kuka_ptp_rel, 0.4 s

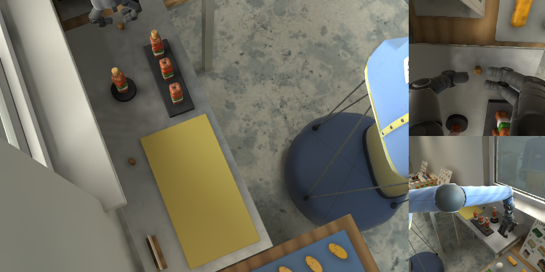R joints 109 44 -127 79 -69 17 -68, 876 -477 47, 0 -1 -100, -98 -22 0, 30, tips 0 -27 158, 15 26 160, -15 25 160. Torso joints 624. Base. Camera 717 325 1342, -4 -28 -96, -99 15 0

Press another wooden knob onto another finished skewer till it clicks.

PTP_REL {A1 -2.59, A2 -0.16, A3 0.25, A4 -0.42, A5 1.87, A6 -1.30, A7 0.39}
GRIP(30.8)
